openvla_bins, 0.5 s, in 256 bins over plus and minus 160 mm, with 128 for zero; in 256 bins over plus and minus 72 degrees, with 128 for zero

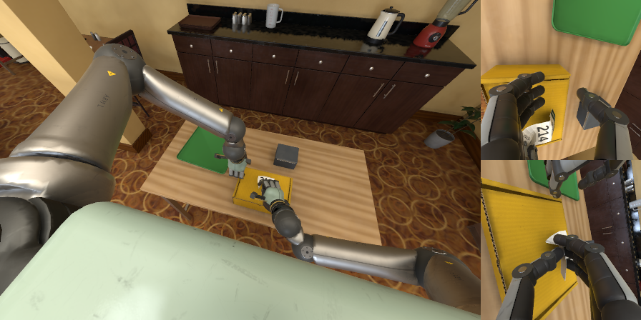R 106 112 696, -15 -34 93, 30 -91 -28, 0, tips 0 -4 142, 23 -2 144, 0 9 147, -23 10 145. L 0 30 747, 8 29 95, 26 -93 26, 50, tips 0 34 145, 23 -33 147, 0 -33 147, -23 -33 147. Base. Head 16 56. Camera 801, 0 -56 -83

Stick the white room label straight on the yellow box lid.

125 149 139 128 128 128 0 128 126 129 128 129 128 128 130 129 128 129 129 207 135 133 128 128 128 101 128 128 128 128 128 128 128 128 128 128 128 128 128 128 128 128 128
